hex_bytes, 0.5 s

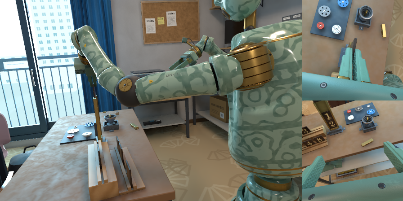R 114 79 1066, -83 54 -13, -15 1 99, 110. L -254 102 865, -12 82 56, 98 0 21, 4. Base. Camera 394, -1 22 98, 100 7 0

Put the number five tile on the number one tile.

8008008008008008000007AF802883800800800FFF800800800
